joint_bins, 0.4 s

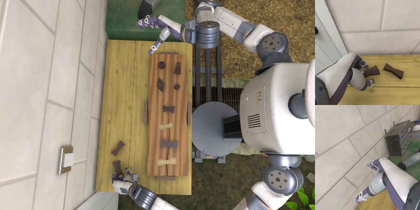R joints 56 46 -28 138 21 -111 126, 538 -251 1279, 82 35 -45, 40 -92 1, 96, tips 15 -12 123, 21 106 124, 4 106 125, -13 107 122, -28 104 102. L joints 44 51 -55 87 52 -39 63, 658 264 919, 15 -52 -84, -95 -30 1, 24, tips 15 -20 124, 15 -74 126, 6 -43 75, -10 -40 67, -21 -39 59. Torso joints 762. Base. Camera 490 116 1974, 0 -17 -98, -100 -2 1

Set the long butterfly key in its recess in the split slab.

128 128 128 128 128 128 128 255 128 128 128 128 128 128 128 128 128 128 128 128 128 128 128 128 120 127 111 125 134 124 63 128 128 128 128 128 128 128 128 128 128 128 128 128 128 128 128 128 128 128
